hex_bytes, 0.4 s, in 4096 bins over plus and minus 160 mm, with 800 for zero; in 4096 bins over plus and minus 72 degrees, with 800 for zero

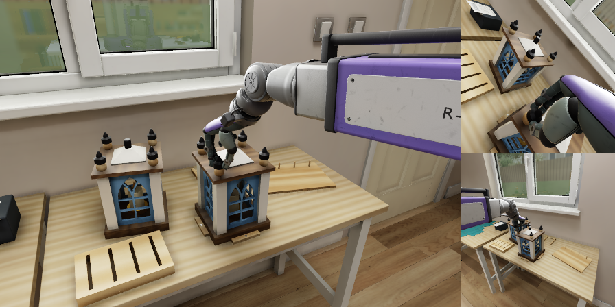R -23 323 605, 0 100 1, -72 0 69, 17, tips 11 31 121, 23 63 122, 6 63 123, -8 28 65, -16 31 56. Base. Camera 550, 0 44 90, 100 -1 0

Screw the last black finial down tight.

8058007F2800800800C7378772D84281387781D80287B8297F67FE816800800800800800800
